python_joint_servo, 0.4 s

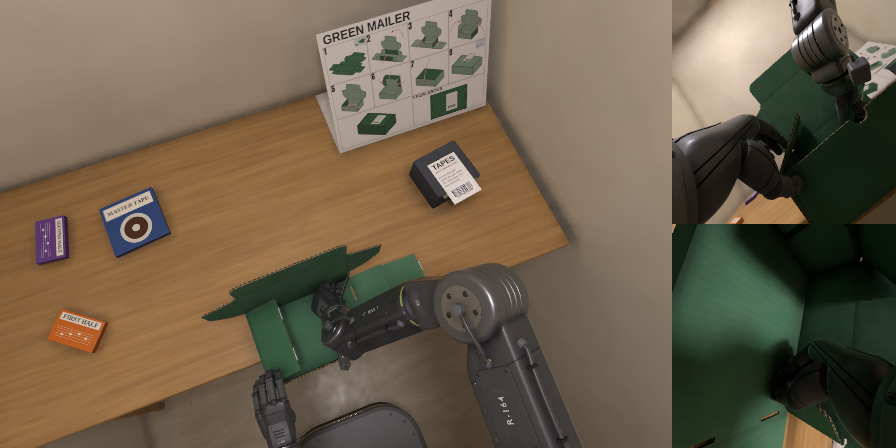R joints 101 8 -145 101 42 -46 65, 505 -84 814, 21 -53 -82, 65 70 -29, 0, tips 11 30 105, 17 40 102, 3 42 104, -11 40 101, -23 42 92. L joints -17 30 -45 130 -72 -49 78, 385 85 889, 76 -7 -65, -65 5 -76, 38, tips 12 -15 104, 17 -67 105, 3 -66 105, -11 -63 102, -23 -64 92. Torso joints 736. Base. Camera 354 -27 1788, 32 -11 -94, -35 -94 0
right.servo_j([1.757, 0.132, -2.535, 1.764, 0.729, -0.804, 1.132])
right.gripper.move(0.000)
right.move_thumb(0.011, 0.030, 0.105)
right.move_index(0.017, 0.040, 0.102)
right.move_middle(0.003, 0.042, 0.104)
right.move_ring(-0.011, 0.040, 0.101)
right.move_little(-0.023, 0.042, 0.092)
left.servo_j([-0.293, 0.516, -0.788, 2.262, -1.260, -0.853, 1.369])
left.gripper.move(0.038)
left.move_thumb(0.012, -0.015, 0.104)
left.move_index(0.017, -0.067, 0.105)
left.move_middle(0.003, -0.066, 0.105)
left.move_ring(-0.011, -0.063, 0.102)
left.move_little(-0.023, -0.064, 0.092)
torso.move(0.736)
base.move(0.000, 0.000, 0.000)

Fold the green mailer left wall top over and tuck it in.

right.servo_j([1.744, 0.124, -2.537, 1.750, 0.731, -0.799, 1.131])
right.move_thumb(0.014, 0.046, 0.099)
right.move_index(0.017, 0.040, 0.103)
right.move_middle(0.004, 0.042, 0.103)
right.move_ring(-0.010, 0.039, 0.101)
left.servo_j([-0.200, 0.478, -0.836, 2.279, -0.975, -0.970, 0.937])
left.gripper.move(0.028)
left.move_thumb(0.013, -0.021, 0.104)
left.move_index(0.017, -0.059, 0.105)
left.move_middle(0.003, -0.061, 0.105)
left.move_ring(-0.011, -0.059, 0.102)
left.move_little(-0.023, -0.060, 0.092)
